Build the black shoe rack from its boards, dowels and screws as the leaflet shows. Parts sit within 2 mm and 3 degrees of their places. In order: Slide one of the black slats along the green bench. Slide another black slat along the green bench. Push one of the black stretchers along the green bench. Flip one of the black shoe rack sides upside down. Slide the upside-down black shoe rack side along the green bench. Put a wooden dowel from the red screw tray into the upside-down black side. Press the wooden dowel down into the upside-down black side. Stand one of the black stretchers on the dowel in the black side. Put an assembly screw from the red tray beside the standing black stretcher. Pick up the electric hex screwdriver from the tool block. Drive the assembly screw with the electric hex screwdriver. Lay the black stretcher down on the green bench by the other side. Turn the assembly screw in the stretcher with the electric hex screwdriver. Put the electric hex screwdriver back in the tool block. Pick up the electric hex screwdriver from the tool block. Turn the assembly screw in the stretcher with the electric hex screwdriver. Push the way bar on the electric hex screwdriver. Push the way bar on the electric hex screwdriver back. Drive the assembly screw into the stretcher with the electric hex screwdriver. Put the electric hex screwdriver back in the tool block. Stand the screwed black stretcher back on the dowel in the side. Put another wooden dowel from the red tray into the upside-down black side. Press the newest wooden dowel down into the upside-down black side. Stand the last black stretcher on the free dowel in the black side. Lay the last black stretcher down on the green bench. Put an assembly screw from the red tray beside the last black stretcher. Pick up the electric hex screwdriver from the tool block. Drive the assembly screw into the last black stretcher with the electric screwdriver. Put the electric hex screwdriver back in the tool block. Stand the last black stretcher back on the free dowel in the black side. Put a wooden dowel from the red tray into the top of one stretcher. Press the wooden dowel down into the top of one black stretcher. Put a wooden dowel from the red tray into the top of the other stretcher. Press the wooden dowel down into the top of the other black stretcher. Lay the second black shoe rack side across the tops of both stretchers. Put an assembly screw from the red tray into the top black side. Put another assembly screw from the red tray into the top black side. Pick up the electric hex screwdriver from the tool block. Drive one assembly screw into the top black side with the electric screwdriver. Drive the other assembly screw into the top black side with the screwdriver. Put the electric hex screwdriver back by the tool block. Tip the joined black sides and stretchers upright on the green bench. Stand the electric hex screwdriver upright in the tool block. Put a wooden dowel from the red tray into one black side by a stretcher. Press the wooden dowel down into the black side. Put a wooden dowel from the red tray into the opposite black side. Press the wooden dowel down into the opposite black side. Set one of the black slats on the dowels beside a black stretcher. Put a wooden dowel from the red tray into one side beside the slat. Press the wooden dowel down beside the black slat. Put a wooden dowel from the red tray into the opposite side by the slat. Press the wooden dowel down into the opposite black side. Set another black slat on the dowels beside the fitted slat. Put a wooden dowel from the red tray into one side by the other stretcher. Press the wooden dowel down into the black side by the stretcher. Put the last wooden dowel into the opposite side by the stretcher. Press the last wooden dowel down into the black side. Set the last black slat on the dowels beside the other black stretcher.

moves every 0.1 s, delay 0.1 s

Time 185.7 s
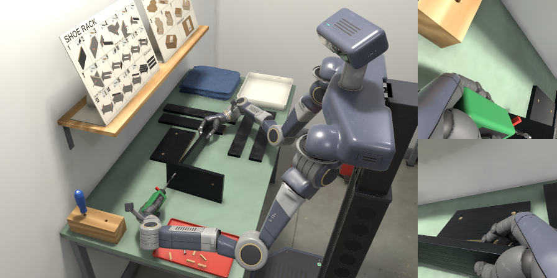C537 R500760588464554424407491537009t518537624i524561625m503560624r487559620l474558609e580731553 L454747475534510594569429483035t513478624i524429626m504428626r487436622l472433609e533719405

R501509498
R501512498m501486494l500498499
hold
R501512498
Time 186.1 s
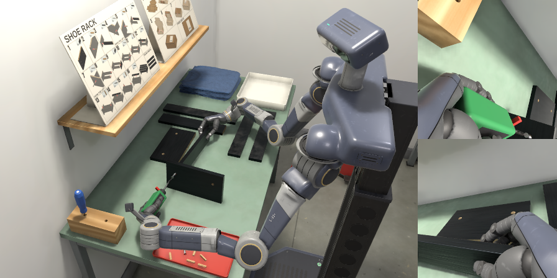C537 R500761588464554424408490537009t519537624i525562625m503560624r487559620l474558609e580731553 L455747475534510594569429483035t513478624i524429626m504428625r487436622l472433609e533719405

Lt510454479
hold
hold
hold
L500499505500502500500
